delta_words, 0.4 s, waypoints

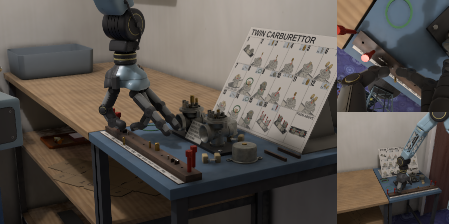R -117 399 1434, 0 100 0, 92 0 -39, 13, tips 0 -19 158, 30 125 157, 0 17 160, -30 125 157. Base. Camera 1232, -1 24 97, 100 3 0

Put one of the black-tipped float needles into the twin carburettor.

R down 6 tipaway 0 open 1t500500500i500500500m500500500r500500500 B500500500
